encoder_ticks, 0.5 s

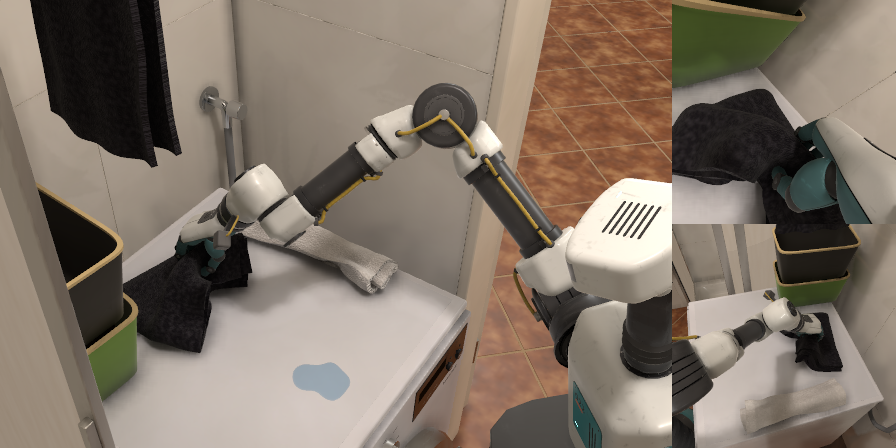R joints -18 138 98 88 -30 72, 608 -478 69, 1 0 -100, 87 -50 1, 14, tips 20 47 119, 20 78 125, 4 74 125, -12 73 122, -28 75 109. Torso joints 170. Camera 585 530 1029, -16 -74 -65, -98 19 1
1845,3615,3163,3051,1705,2868,14,20,47,119,20,78,125,4,74,125,-12,73,122,-28,75,109,170

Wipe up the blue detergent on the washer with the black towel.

1746,3657,3112,3104,1744,2850,0,19,64,110,20,60,121,4,62,122,-13,70,121,-28,73,109,219
